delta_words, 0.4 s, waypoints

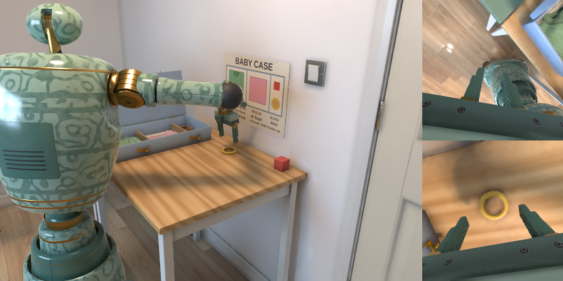R 75 518 1392, 11 99 9, 58 1 -82, 88. L -651 431 1380, 11 99 8, 92 -7 -39, 30. Base. Camera 592, 0 36 93, 100 0 0

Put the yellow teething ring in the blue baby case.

R right 1 down 59 near 1 cw 1 close 3 L right 0 B500500500
